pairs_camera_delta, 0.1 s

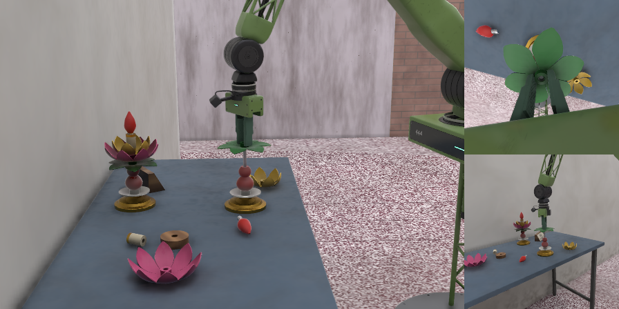R 33 -24 1617, 2 96 27, -56 -21 80, 22. Base. Camera 1333, -2 -97 -26

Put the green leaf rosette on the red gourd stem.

position x=+0 y=+24 z=+6 grip=-4 | base forward=+0 left=+0 turn_left=+0.0
